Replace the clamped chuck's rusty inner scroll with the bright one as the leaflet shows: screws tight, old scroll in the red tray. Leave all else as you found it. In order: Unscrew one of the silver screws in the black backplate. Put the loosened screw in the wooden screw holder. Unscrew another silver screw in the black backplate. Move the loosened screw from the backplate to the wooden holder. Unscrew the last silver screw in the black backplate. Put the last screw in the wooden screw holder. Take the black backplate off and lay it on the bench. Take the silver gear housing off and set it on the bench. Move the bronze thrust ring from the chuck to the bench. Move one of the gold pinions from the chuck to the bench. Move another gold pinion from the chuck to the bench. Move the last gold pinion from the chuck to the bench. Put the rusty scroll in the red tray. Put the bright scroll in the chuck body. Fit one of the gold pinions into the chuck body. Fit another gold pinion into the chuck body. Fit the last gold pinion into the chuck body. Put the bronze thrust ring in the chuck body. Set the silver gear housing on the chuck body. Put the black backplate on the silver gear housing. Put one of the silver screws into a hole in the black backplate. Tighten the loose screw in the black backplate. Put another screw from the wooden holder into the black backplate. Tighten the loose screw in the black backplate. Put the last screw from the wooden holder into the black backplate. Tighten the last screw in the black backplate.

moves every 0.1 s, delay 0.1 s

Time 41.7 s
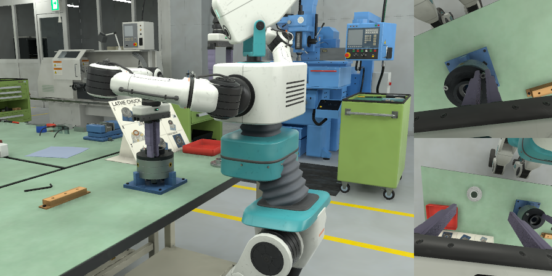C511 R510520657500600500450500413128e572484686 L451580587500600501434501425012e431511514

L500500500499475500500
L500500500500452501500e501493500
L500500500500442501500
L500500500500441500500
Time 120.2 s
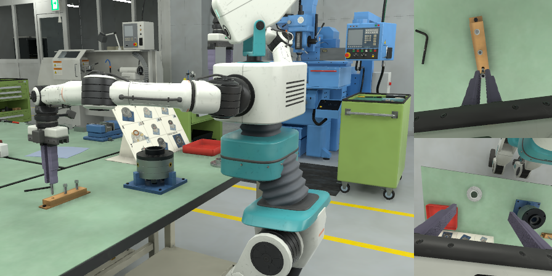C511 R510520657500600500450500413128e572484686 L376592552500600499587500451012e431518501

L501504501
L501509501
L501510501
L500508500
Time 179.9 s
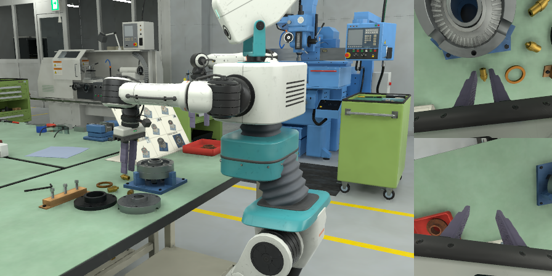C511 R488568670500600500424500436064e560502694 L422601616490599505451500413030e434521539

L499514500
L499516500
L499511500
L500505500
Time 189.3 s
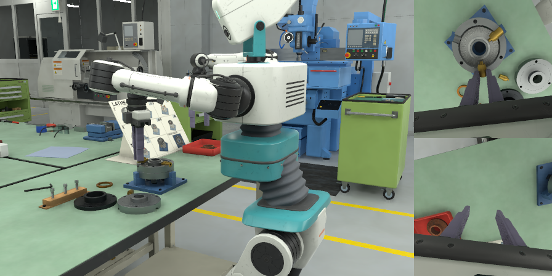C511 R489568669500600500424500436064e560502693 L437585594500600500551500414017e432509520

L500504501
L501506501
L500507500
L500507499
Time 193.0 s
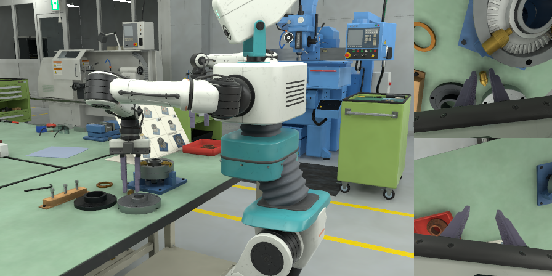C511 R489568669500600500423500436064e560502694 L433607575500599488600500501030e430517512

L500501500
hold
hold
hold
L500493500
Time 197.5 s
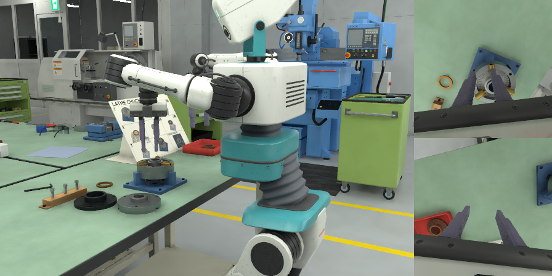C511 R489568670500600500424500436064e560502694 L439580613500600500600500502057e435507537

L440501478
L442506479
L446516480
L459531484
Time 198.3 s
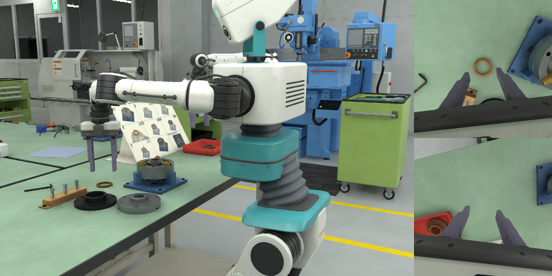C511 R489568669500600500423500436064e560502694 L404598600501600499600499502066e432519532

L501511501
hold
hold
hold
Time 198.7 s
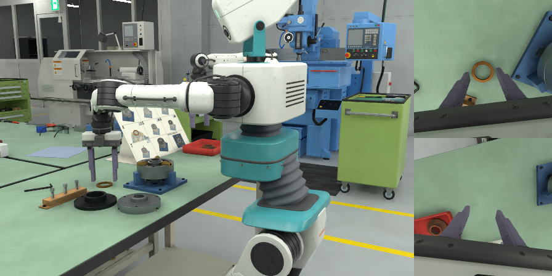C511 R489568669500600500423500436064e560502693 L405605600500600500600500502066e432522533

L499506500
L499511500e500502503
L500510500
L500505501
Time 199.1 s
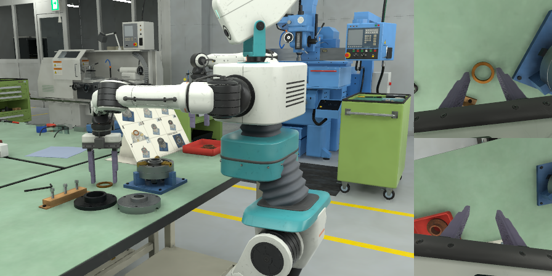C511 R489568669500600500424500436064e560502694 L404608600500600500600500502066e432523533

hold
L500501500
L500500499500500500460
L500500499500500500460
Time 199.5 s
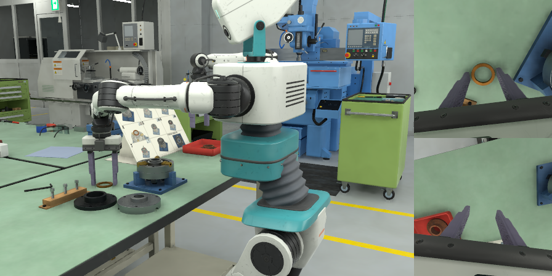C511 R489568669500600500424500436064e560502694 L404609601500600500600500502066e433524533

L500501500500500500460
hold
L500500500500500500460
L500500500500500500490
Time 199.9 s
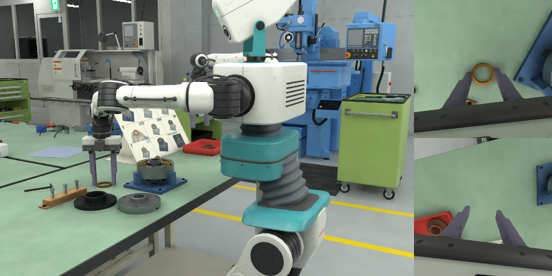C511 R489568669500600500423500436064e560502694 L404609600500600500600500502057e433524533

L500500500500500500490
L500500500500500500490
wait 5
L500492500
L500482500
L500469500
L501459500
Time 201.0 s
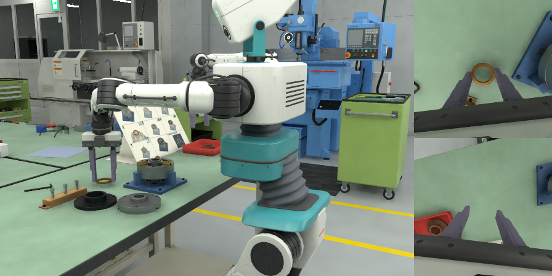C511 R489568670500600500423500436064e560502694 L404604600500600500600500502057e432522533

L508450501
L518448501
L536463501
L553481501
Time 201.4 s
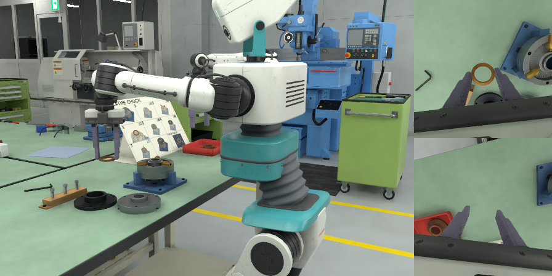C511 R489568670500600500423500436064e560502694 L410583601500600500600500502057e433511530

L561493501
L561498501e502489499
L559501502
L554502502
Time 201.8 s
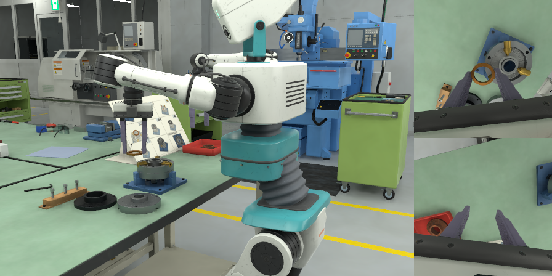C511 R489568669500600500424500436064e560502694 L436580601499600500600501502057e433505526

L539508501
L522513501
L509510501
L502504500
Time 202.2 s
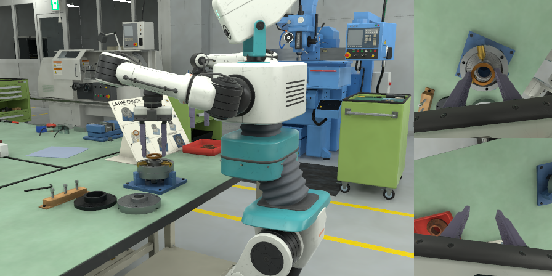C511 R489568669500600500424500436064e560502694 L450584602500600500600500502057e434505529

hold
L500500500
hold
hold
L501502501
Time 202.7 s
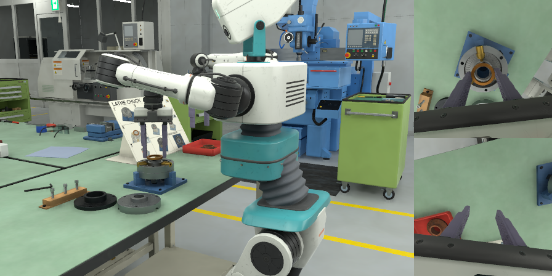C511 R489568669500600500424500436064e560502694 L450584602500600500600500502057e434505530

L501505501
L500507500
L499506500
L500505500
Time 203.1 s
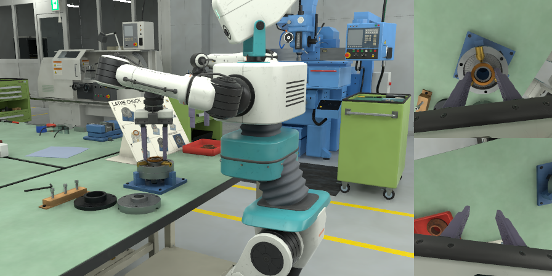C511 R489568670500600500423500436064e560502694 L451586602500600500600500502057e434506530

L500503500
hold
hold
L500501500500500500510
L500501500500500500507
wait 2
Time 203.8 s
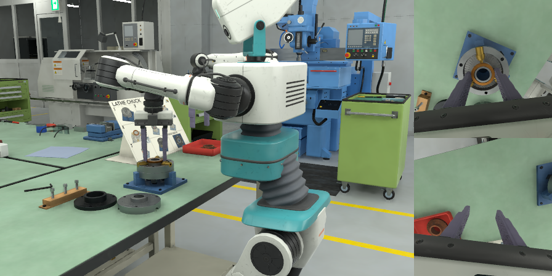C511 R489568669500600500423500436064e560502694 L451587602500600500600500502057e433507530

hold
hold
L500496500
L500488500
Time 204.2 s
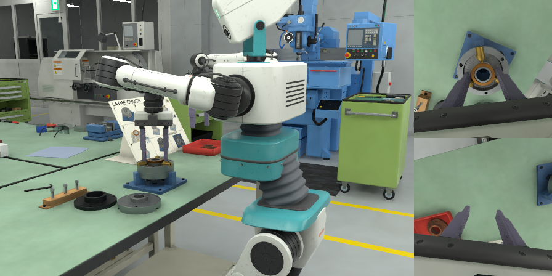C511 R489568669500600500423500436064e560502694 L451587602500600500600500502064e433507530

L499483491500502500508
L497484476500504500500
L496490459500505500500
L495496446500506500500
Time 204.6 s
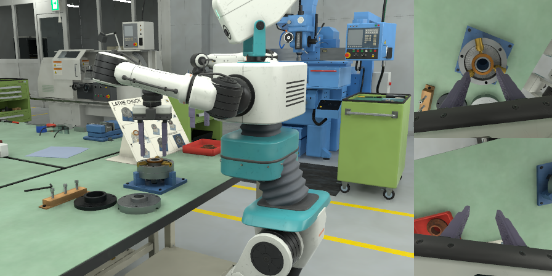C511 R489568670500600500424500436064e560502694 L450581595500600500600500498072e433504525

L494499439499507500500e502500439
L493500437499508500500e507504436
L493501437499508499500e513508435
L494504437499507499500e519512435
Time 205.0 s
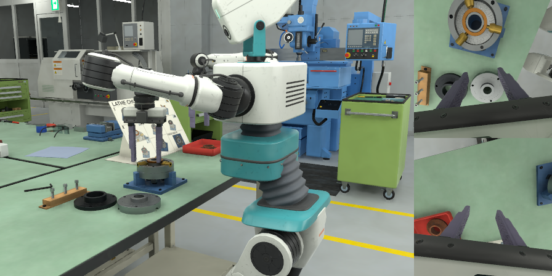C511 R489568670500600500424500436064e560502694 L447580569499600501599501487072e434505498

L495515446499507500500
L496532461499507500500
L498540478498505500500
L499536491
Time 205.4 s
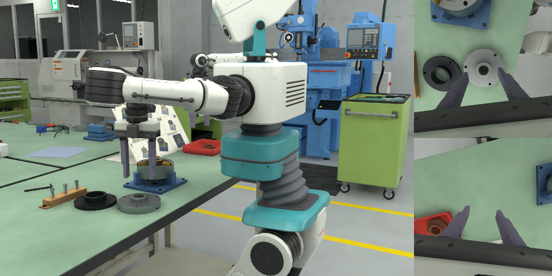C511 R489568669500600500424500436064e560502694 L445590548500600501597500477072e442512474

L500524498499501500500
L500510500
hold
hold
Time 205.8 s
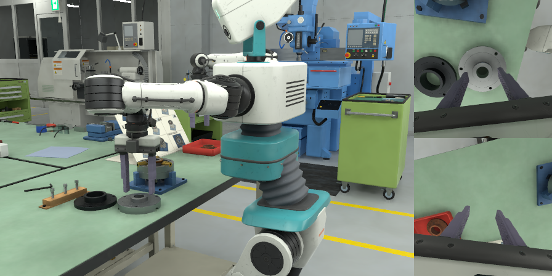C511 R489568669500600500423500436064e560502694 L445598547500600499597500475072e442517474

L499508500
L499516500
L500514500
L499507500
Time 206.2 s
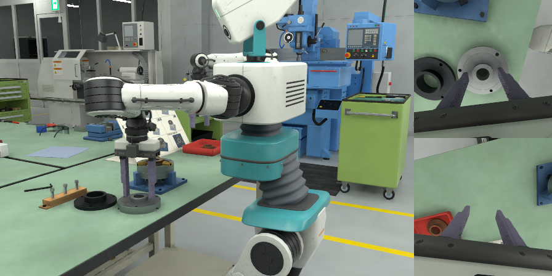C511 R488568669500600500424500436064e560502694 L445603547500600499597500475072e441518475

L500503500
hold
hold
L500500500500499500460
L500500500500499500460
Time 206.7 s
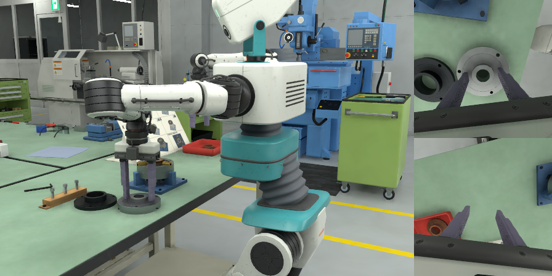C511 R489568669500600500424500436064e560502694 L445604547500600499597500476072e441519475

L500501500500500500460
hold
hold
L500500500500500500460
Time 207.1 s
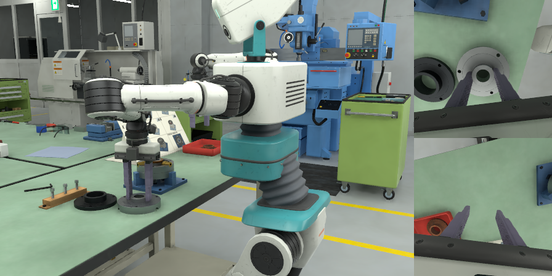C511 R489568669500600500424500436064e560502694 L445604547500600499597500476052e441519475

L500500500500500500490
L500500500500500500490
L500500500500500500490
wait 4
L500492500e501494498
L500483500e502491497
L499468502e503488497
L500456503e504484495
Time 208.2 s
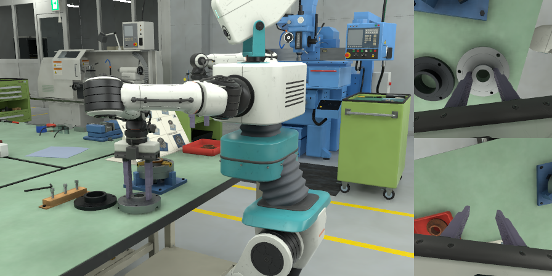C511 R488568669500600500423500436064e560502694 L445602547501600499597499476052e441517475

L500443507
L501441514
L503455532
L505473548
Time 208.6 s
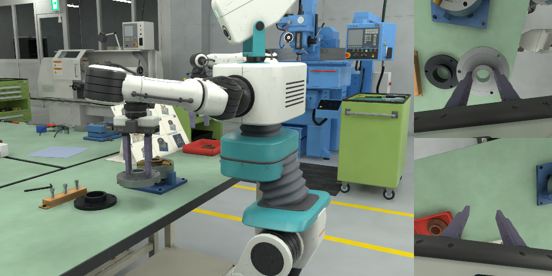C511 R488568669500600500424500436064e560502693 L445581550501600499597499476052e442510476

L505485557e482482558
L506492559e487485561
L507495560e491490560
L507496560e496494559
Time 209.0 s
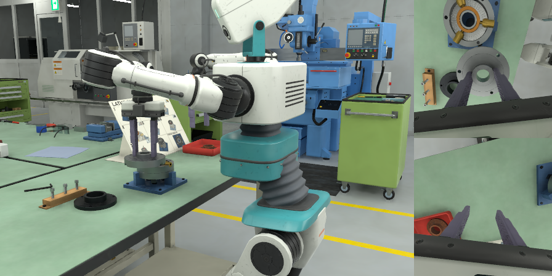C511 R488568670500600500423500436064e560502694 L447575573500600498597499476052e434502500

L506496557e501496555
L505496550e504498548
L503502535e504500533
L502507520e502504518
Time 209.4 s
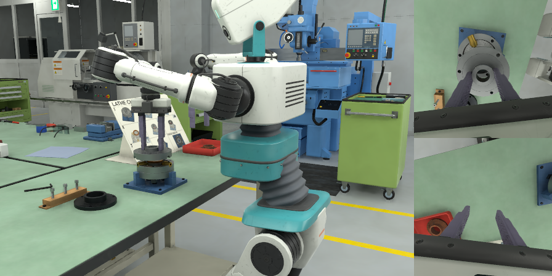C511 R488568670500600500423500436064e560502693 L450575597500600498597499476052e434501524

L500505507e500504506
hold
hold
L500495500
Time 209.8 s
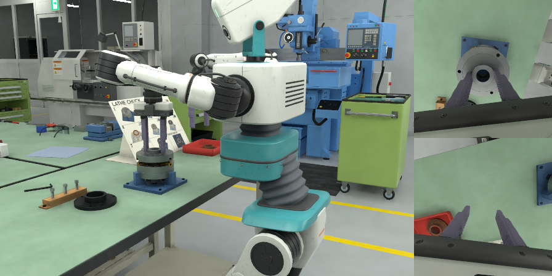C511 R488568670500600500424500436064e560502693 L450579602500600499597500476052e434503529

hold
L501496501500501500500
L501497501
L501500501
L500502500
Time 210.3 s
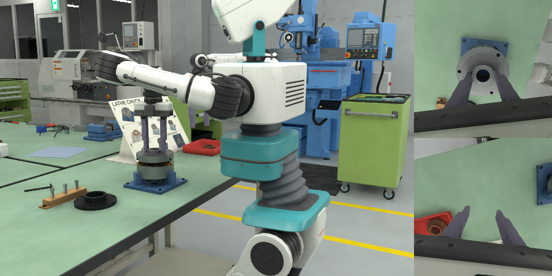C511 R488568670500600500423500436064e560502694 L450579602500600499597500475052e434504530

L500504499
L500503499
L501500500
hold
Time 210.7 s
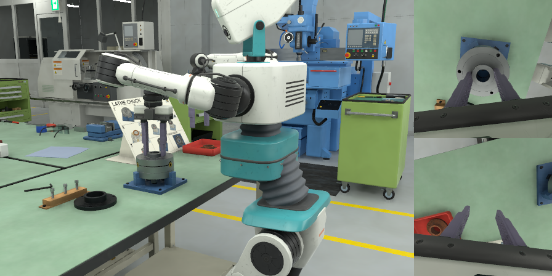C511 R488568670500600500423500436064e560502694 L450583602500600499597500475052e434505530

hold
hold
L501496500
hold
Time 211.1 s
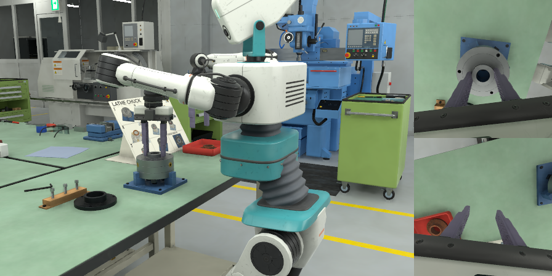C511 R488568670500600500423500436064e560502694 L450583602500600499597500475052e434505530

hold
hold
hold
L501500499500500500512
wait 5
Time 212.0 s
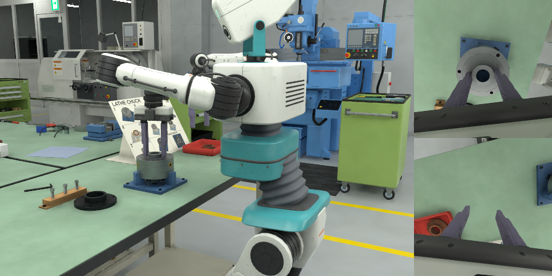C511 R488568670500600500424500436064e560502694 L451583602500600500597500475064e434505530

L500496500
L500488500
L495482494500500500524
L485481482500499500500e499489478
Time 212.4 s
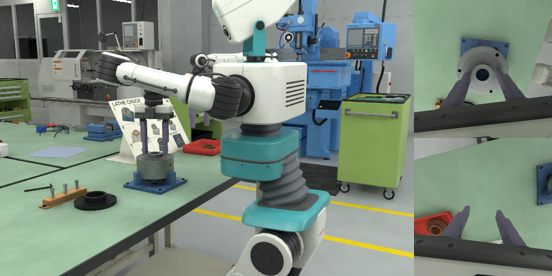C511 R489568670500600500423500436064e560502694 L451579602500600500597500475074e434503528

L473486470500497500500
L464494459500497500500
L459499453500497500500
L458500452499497500500
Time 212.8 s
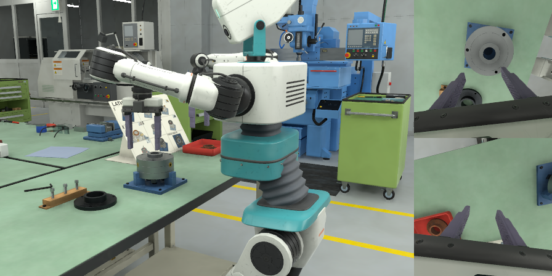C511 R489568670500600500423500436064e560502694 L438574587500600500598500479088e433503509

L458500452499497500500
L457500452499497500500e507506459
L459506454499497500500e508507464
L462516457499496500500e507511470
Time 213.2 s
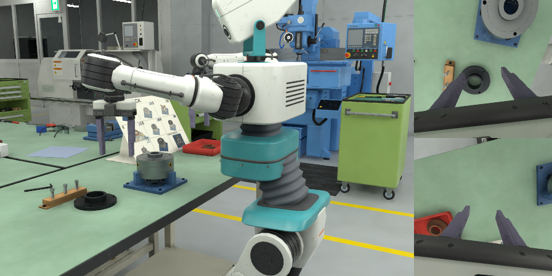C511 R489568669500600500423500436064e560502694 L421574569500600500598500483088e435506495

L471531468e504515480
L485546483500497501500e500518492
L495548495e498517499
L499539500500499501500
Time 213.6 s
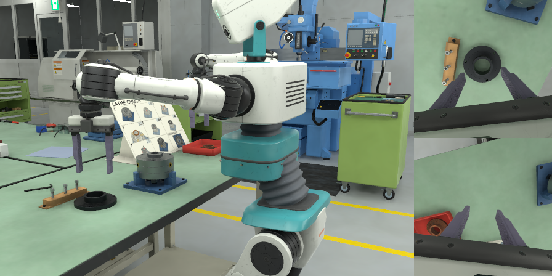C511 R489568669500600500423500436064e560502694 L409587555500600500599500487088e436512486

L500524501
L500510501
L500502500500500500500
hold
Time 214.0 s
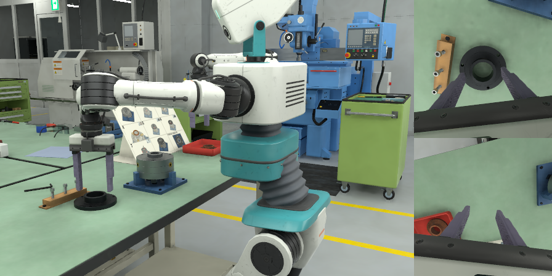C511 R489568669500600500424500436064e560502693 L409599555500600500599500488088e436516486

hold
L500506501
L500513501
L500515500
L500513499
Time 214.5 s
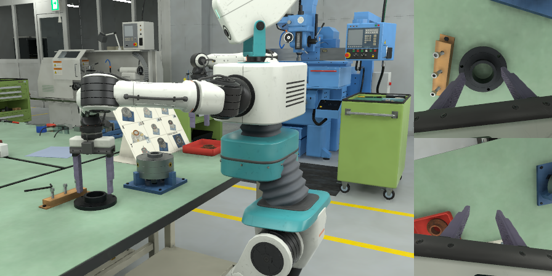C511 R489568670500600500424500436064e560502694 L409603555500600499599500488088e435518487

L500508500
L500505500
hold
hold
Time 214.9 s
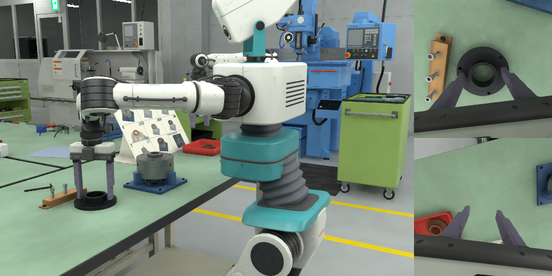C511 R489568669500600500424500436064e560502694 L409606555500600500599500488088e435519488

L500499500500500500460
L500500500500500500460
L500500500500500500460
hold
L500500500
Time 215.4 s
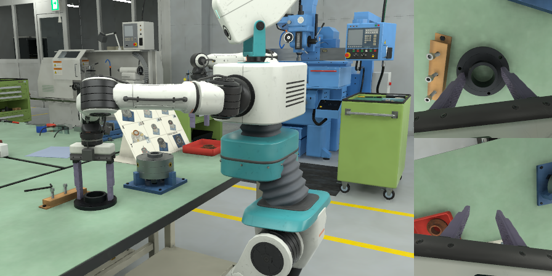C511 R489568669500600500424500436064e560502694 L409606555500600499599500488085e435519488

L500500500500500500460
L500500500500500500490
L500500500500500500490
L500500500500500500490
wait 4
L500493500
L500484500
L499468501
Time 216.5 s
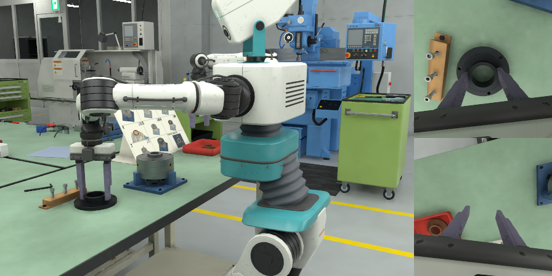C511 R488568669500600500424500436064e560502694 L409605554501600499599499488070e435519487

L500455502
L501443503e504479496
L504439506e503476501
L513445516e501478507
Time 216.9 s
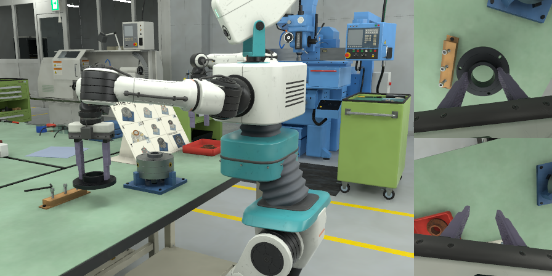C511 R488568669500600500423500436064e560502693 L409586555500600499599500488070e436513486

L524457527e498481516
L533473537e495484526
L537487543e494487533
L539495545e494490537
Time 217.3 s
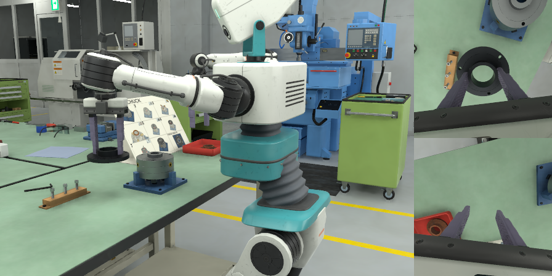C511 R488568669500600500423500436064e560502694 L420572568500600499599500488070e435505493

L540496545e496491540
L541496545e498491542
L539496543e501492544
L537496541e503493543
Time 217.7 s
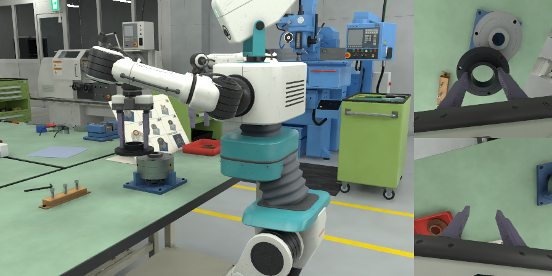C511 R488568670500600500423500436064e560502694 L438571588500600499599500488070e433501511

L533498537e505495539
L523504526e504499528
L512509514e502503515
L504506504e500503505
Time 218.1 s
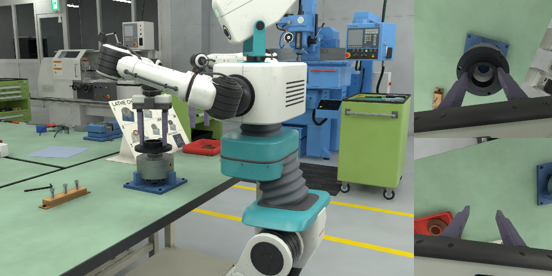C511 R489568670500600500423500436064e560502694 L450574601500600499599500488070e435500528

L501500500e500500500
Le500499499
hold
hold
L500497500
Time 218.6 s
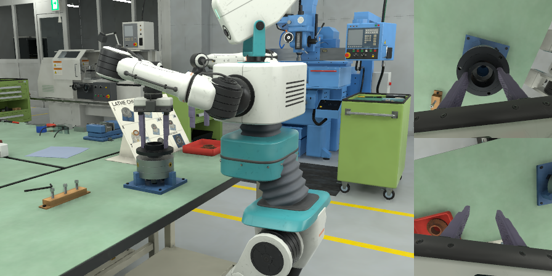C511 R488568670500600500424500436064e560502694 L450575602500600499599500488070e435501529

L501498500
L501501500
L501504500
L500505500
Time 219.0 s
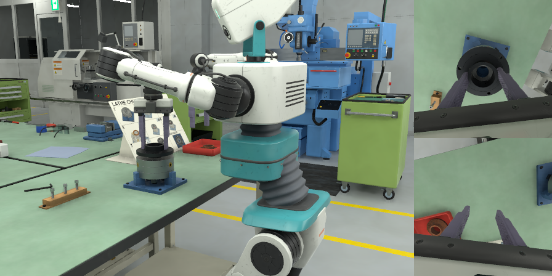C511 R488568670500600500423500436064e560502694 L451577602500600499599500488070e435501529

L501506500
L500502500
hold
hold
